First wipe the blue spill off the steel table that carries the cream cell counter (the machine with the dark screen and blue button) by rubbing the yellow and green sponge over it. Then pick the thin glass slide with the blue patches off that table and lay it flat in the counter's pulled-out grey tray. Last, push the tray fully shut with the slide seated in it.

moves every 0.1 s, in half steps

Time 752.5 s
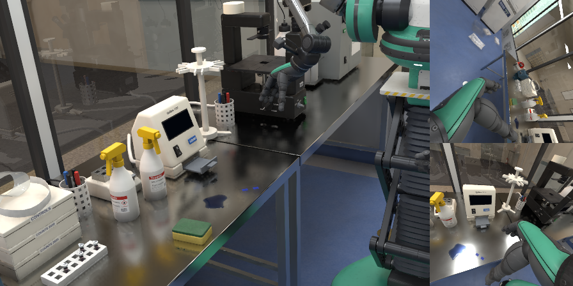C524 R532616585465592482464505593096t515488623i521606624m504606625r487607622l472604602e544521634 L604607483419512558550463578096t515512623i521394624m504394625r487393622l472396602e708626533

hold
R500500500499502498500
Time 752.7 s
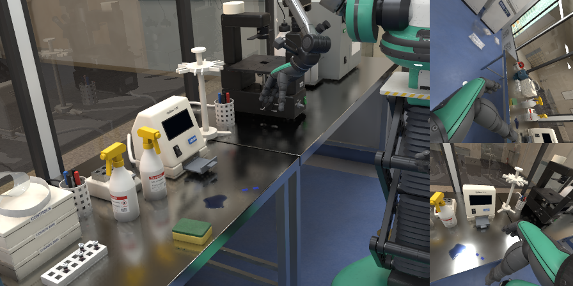C524 R532616585466592482464505593096t515488623i521606624m504606625r487607622l472604602e544521634 L604607483419512558550463578096t515512623i521394624m504394625r487393622l472396602e708626533

R501504497494506497500
R500510491483516494500e498508513
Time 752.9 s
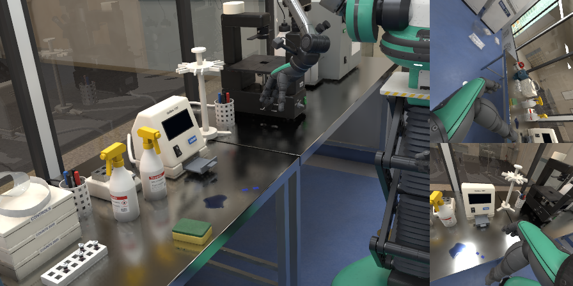C524 R533617585466592480467508594096t515488623i521606624m504606625r487607622l472604602e544521634 L604607483419512558550463578096t515512623i521394624m504394625r487393622l472396602e708626533

R499518482471528489500e496514521
R499522473461540483500e494522531
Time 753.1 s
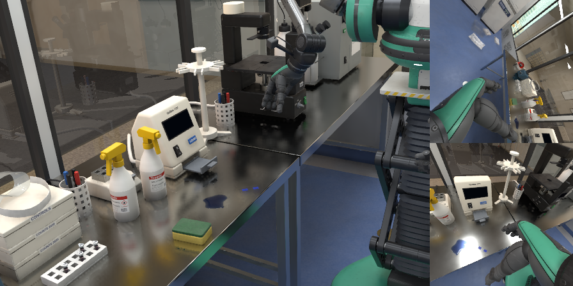C524 R533619582468591473479521596096t515488623i521606624m504606625r487607622l472604602e543522636 L604607483419512558550463578096t515512623i521394624m504394625r487393622l472396602e708626533

R497524463452552479500e492532539
R497524449440566474500e492540543
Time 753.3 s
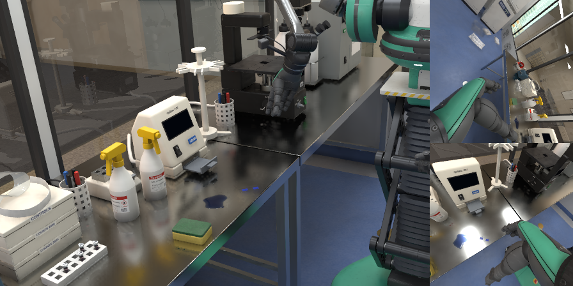C524 R532621577468587463501539592096t515488623i521606624m504606625r487607622l472604602e543526640 L604607483419512558550463578096t515512623i521394624m504394625r487393622l472396602e708626533

R493520435431576467500e493548550
R487512420426588461500e493558552
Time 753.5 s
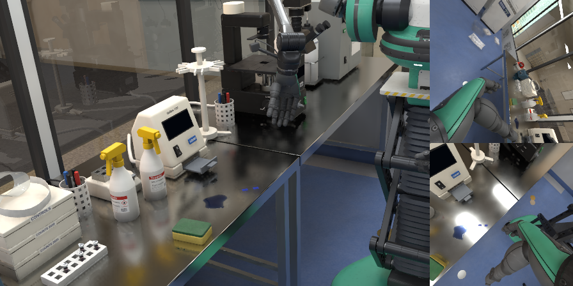C524 R531623570466581452532558575096t515488623i521606624m504606625r487607622l472604602e542530645 L604607483419512558550463578096t515512623i521394624m504394625r487393622l472396602e708626533

R478502407421598453500e493570552
R464490399416606444500e494580547
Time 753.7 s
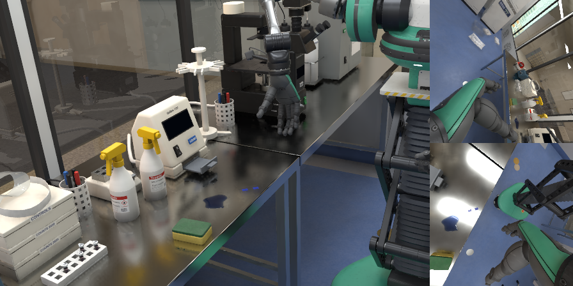C524 R528622559460572443565566538096t515488623i521606624m504606625r488607622l472604602e541537649 L604607483419513558550463578096t515512623i521394624m504394625r487393622l472396602e708626533

R447476394415612435500e495588540
R431466394414616424500
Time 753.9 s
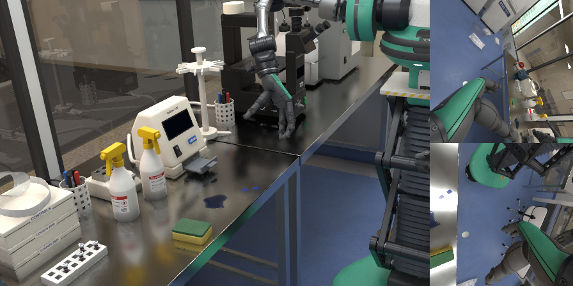C524 R522619548452565441585551488096t515488623i521606624m504606625r488607622l472604602e540546654 L604607483419513558550463578096t515512623i521394624m504394625r487393622l472396602e708626533

R412458400414618415500
R395456412414616408500
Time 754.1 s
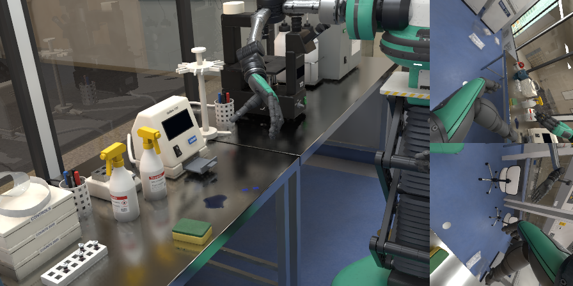C524 R512615539448564443580513441096t515488623i521606624m504606625r488607622l472604602e540556656 L604607483419513558550463578096t515512623i521394624m504394625r487393622l472396602e708625533

R381462427415612401500e501606490
R375476444415606398500
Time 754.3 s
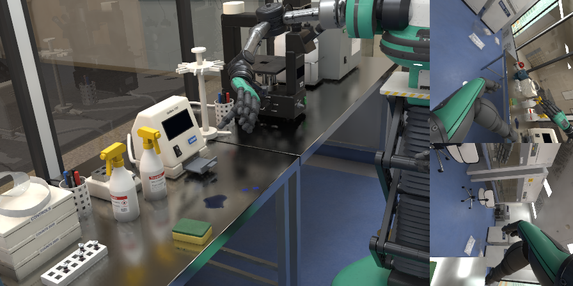C524 R499611532449566445547467418096t515488623i521606624m504606625r488607622l472604602e540567655 L604607483419513558550463578096t515512623i521394624m504394625r487393622l472396602e708625533

R375492460416600400500
R382514474419592401500
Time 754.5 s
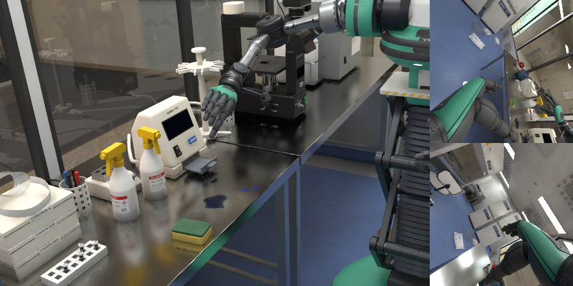C524 R486611528454567442500435424096t515488623i521606624m504606625r488607622l472604602e540577651 L604607483419513558550463578096t515512623i521394624m504394625r487393622l472396602e708625533

R396534483424586405500e511590446
R414552489429580411500e510574440
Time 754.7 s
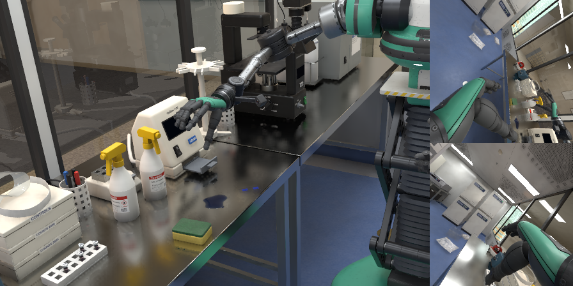C524 R476615527459566437456426450096t515488623i521606624m504606625r488607622l472604602e541586646 L604607483419513558550463578096t515512623i521394624m504394625r487393622l472396602e708626533

R432562493436574419500e510562437
R453572494444568428500e514556435
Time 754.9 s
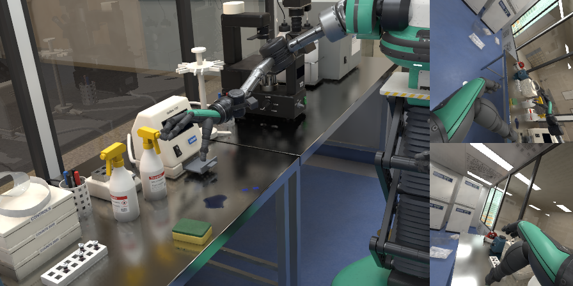C524 R469622526462563433426435481096t515488623i521606624m504606625r488607622l472604602e542593639 L604607483419513558550463578096t515512623i521394624m504394625r487393622l472396602e708626533

R472572495452562440500e515546437
R487568493462556448500e514536439
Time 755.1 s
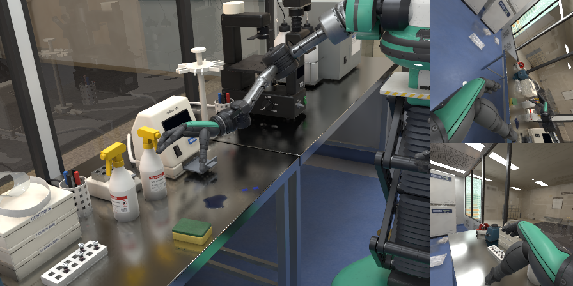C524 R467630526460561431413452508096t515488623i521606624m504606625r488607622l472604602e544598633 L604607483419513558550463578096t515512623i521394624m504394625r487393622l472396602e708625533

R498560492468548456500e511528446
R505550493476538465500e510520456
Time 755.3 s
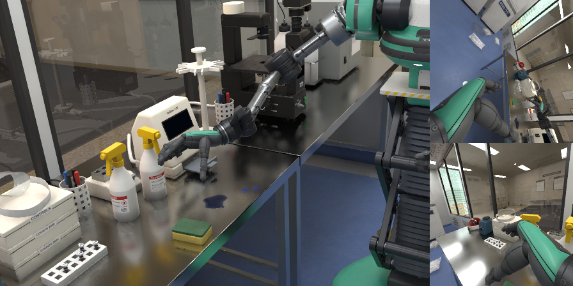C524 R467636525458559431409467527096t515488623i521606624m504606625r488607622l472604602e545601627 L604607483419512558550463578096t515512623i521394624m504394625r487393622l472396602e708626533

R506540494482528476500e508514466
R505526497488520484500e507508475
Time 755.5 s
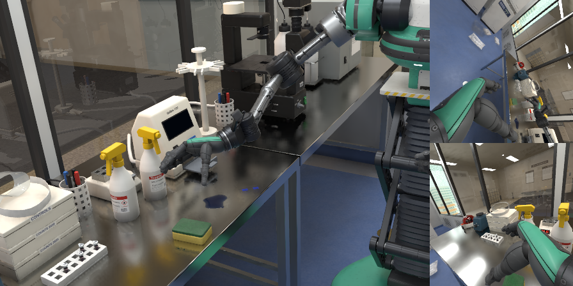C524 R467640525456558431410476537096t515488623i521606624m504606625r488607622l472604602e546602624 L604607483419513558550463578096t515512623i521394624m504394625r487393622l472396602e708626533

R503512498495510491500
R504504500498504497500
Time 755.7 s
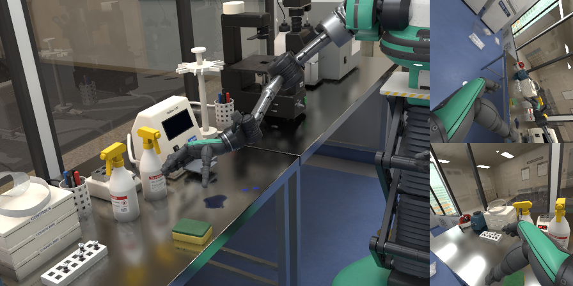C524 R468641524456559432411479540096t515488623i521606624m504606625r488607622l472604602e547603622 L604607483419513558550463578096t515512623i521394624m504394625r487393622l472396602e708626533

hold
R500500500
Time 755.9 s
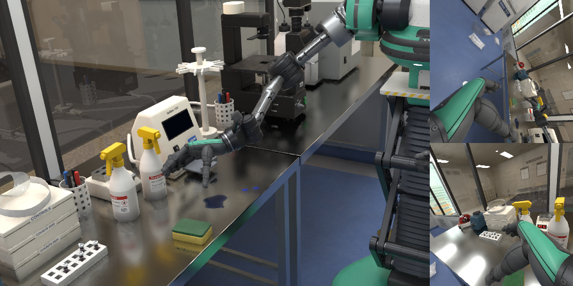C524 R468641524456558432411479540096t515488623i521606624m504606625r488607622l472604602e547603622 L604607483419512558550463578096t515512623i521394624m504394625r487393622l472396602e708626533

hold
R500502500 L500500500
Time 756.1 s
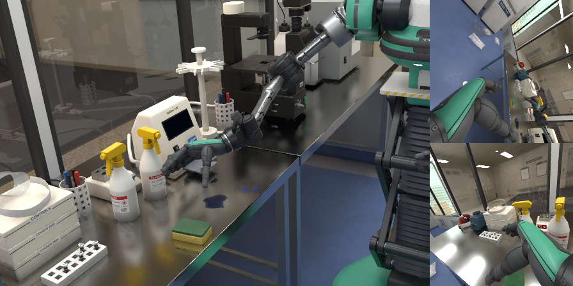C524 R468641524456558432411479540096t515488623i521606624m504606625r488607622l472604602e547603622 L604607483419512558550463578096t515512623i521394624m504394625r487393622l472396602e708626533

R500512500e514532497 L500512500e505510497
R502528499502500499500e528566493 L500528500e509526492
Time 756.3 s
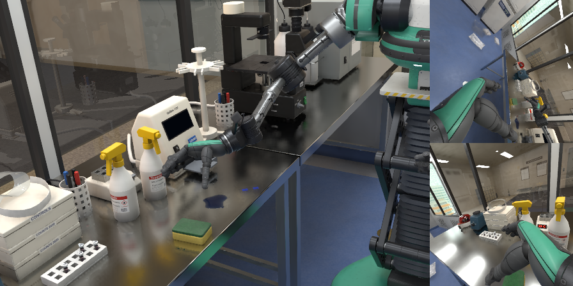C524 R468643524456559432411479540096t515488623i521606624m504606625r488607622l472604602e548605621 L604609483419513558550463578096t515512623i521394624m504394625r487393622l472396602e708626533

R502548499e535590489 L500546500e511540491
R499554498e540594485 L499552498e510546494
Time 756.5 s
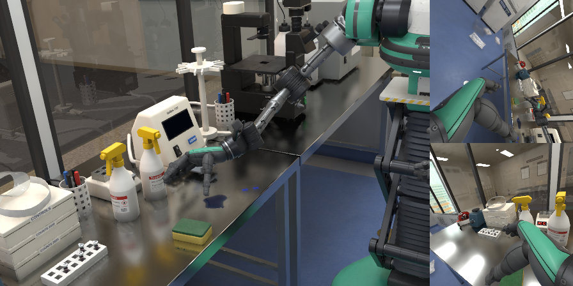C524 R468649524456560432411480540096t515488623i521606624m504606625r488607622l472604602e551614620 L604614483419513558550463578096t515512623i521394624m504394625r487393622l472396602e709630533

R500556500e539588483 L499554498502500499500e509546495
R500548500e531578485 L500548500e508544493
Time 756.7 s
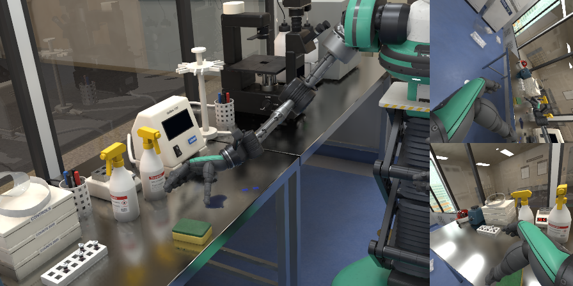C524 R468655524456560433411480540096t515488623i521606624m504606625r488607622l472604602e555624619 L603620483419513558550462578096t515512623i521394624m504394625r487393622l472396602e710635532

R500542500e526572485 L500542500e508544493
R502538499e524570486 L500538500e507544492
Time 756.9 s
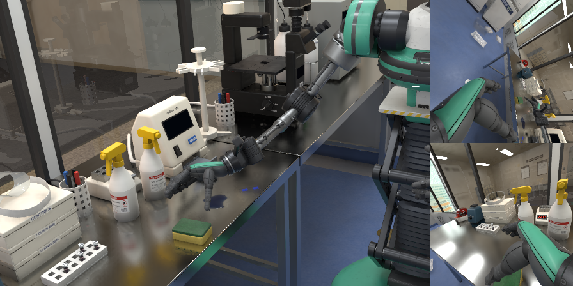C524 R468659524456559432411479540096t515488623i521606624m504606625r488607622l472604602e558631617 L603625483419513558550462578096t515512623i521394624m504394625r487393622l472396602e711639531

R502542499e529572482 L500540500e507544492
R500540500e535574476 L500540500e509544492
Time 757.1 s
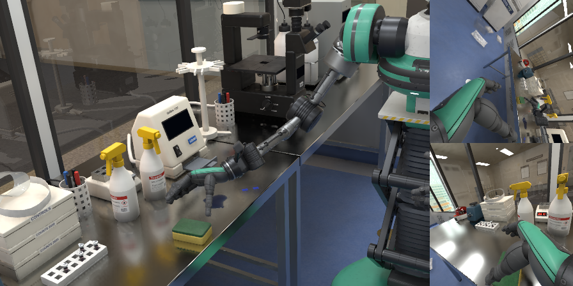C524 R468664524456560433411480540096t515488623i521606624m504606625r488607622l472604602e561638615 L603629483419513558550462578096t515512623i521394624m504394625r487393622l472396602e712644530

R500536500e539574471 L501536502498500501500e509542491
R500522500e537570468 L501524502e510540485
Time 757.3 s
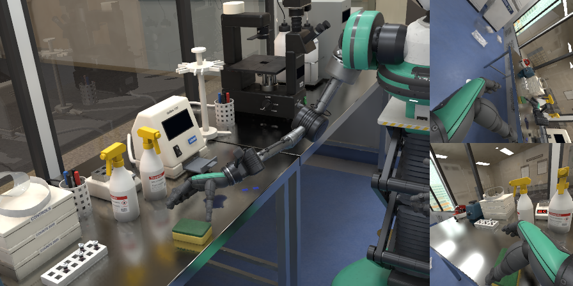C524 R468667525456560433411479540096t515488623i521606624m504606625r488607622l472604602e565646613 L604633483419513558550462578096t515512623i521394624m504394625r487393622l472396602e713649529

R500506500498500501500e536548466 L503508501e508522486
Re525522475 Le505506493
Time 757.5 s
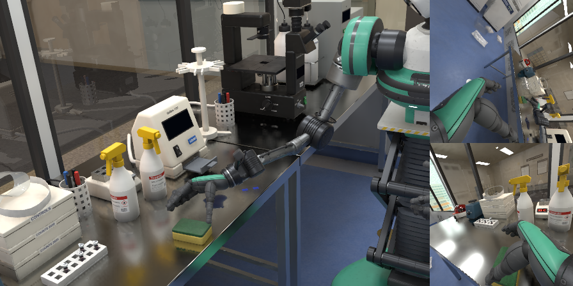C524 R468667524456559432410480540096t515488623i521606624m504606625r488607622l472604602e568652609 L604633483419513557550463578096t515512623i521394624m504394625r487393622l472396602e714652528

hold
R501502502
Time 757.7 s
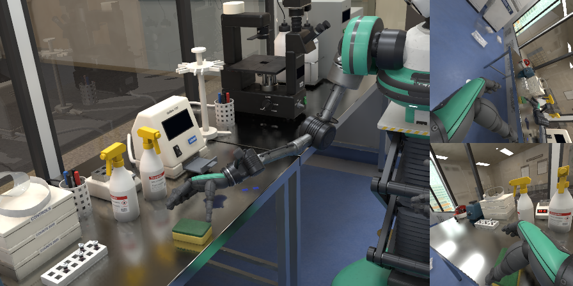C524 R468667525456559432411479540096t515488623i521606624m504606625r488607622l472604602e570653608 L604633483419513557550463578096t515512623i521394624m504394625r487393622l472396602e714651527

hold
R501504497
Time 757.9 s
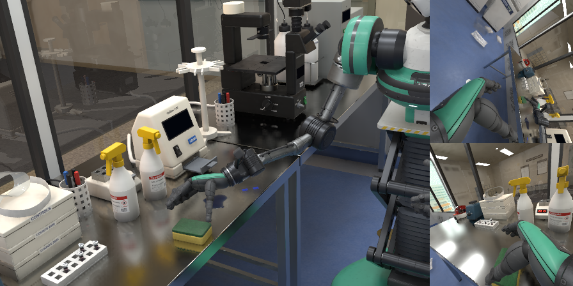C524 R468667525456559432411479540096t515488623i521606624m504606625r488607622l472604602e570652608 L604633483419513558550463578096t515512623i521394624m504394625r487393622l472396602e714651528

R499520498
R498538497500502500500
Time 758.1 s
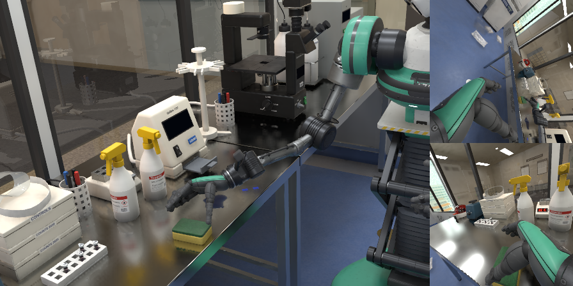C524 R467670524456559432411479540096t515488623i521606624m504606625r488607622l472604602e570653608 L604633483419513558550463578096t515512623i521394624m504394625r487393622l472396602e714651528

R497548499
R499548498
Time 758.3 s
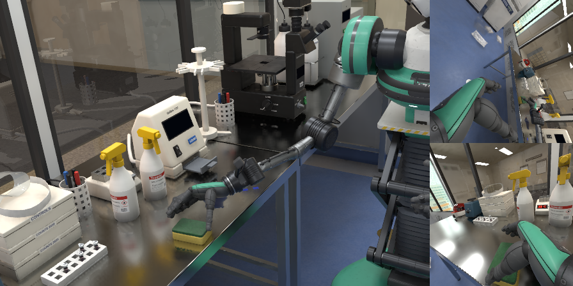C524 R467675524456559432411479541096t515488623i521606624m504606625r488607622l472604602e571653606 L604633483419513558550463578096t515512623i521394624m504394625r487393622l472396602e714651528

R500544500
R500538500
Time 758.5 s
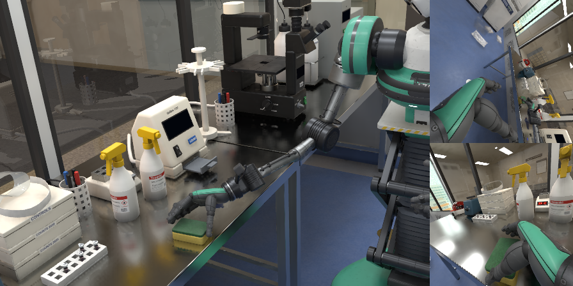C524 R467679524456559432411479541096t515488623i521606624m504606625r488607622l472604602e572653605 L604633483419513558550463578096t515512623i521394624m504394625r487393622l472396602e714651528

R500524500 L500500500
hold
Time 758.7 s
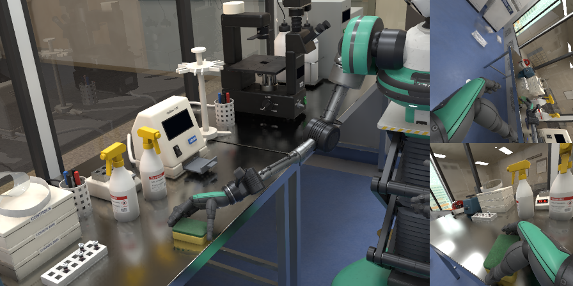C524 R467681524456559432411479541096t516488623i521606624m504606625r488607622l472604602e572653604 L604633483419513558550463578096t515512623i521394624m504394625r487393622l472396602e714651528

hold
hold
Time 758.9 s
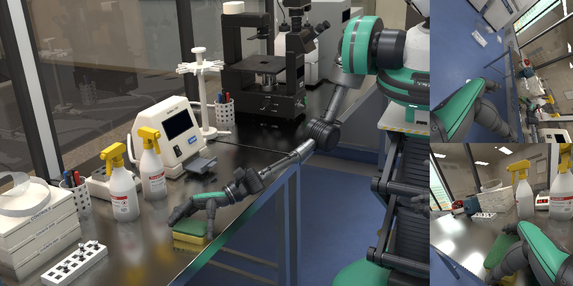C524 R467681524456559432411480541096t516488623i521606624m504606625r488607622l472604602e572653604 L604633483419513558550463578096t515512623i521394624m504394625r487393622l472396602e714651528

Rt499505501i500495501m500495500r500495500l500497502
Rt499510501i500490501m500489500r500489500l500492504
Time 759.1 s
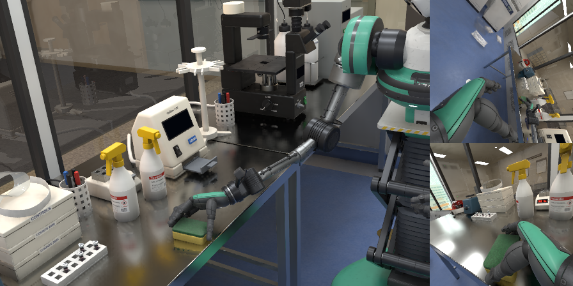C524 R467681524456559432411480541096t516490624i521603625m504604625r488604622l472603603e572653604 L604633483419513558550463578096t515512623i521394624m504394625r487393622l472396602e714651528

Rt499511501i500488501m500488500r500488500l500491505
Rt499506500i500495500m500490500r500490500l500492504
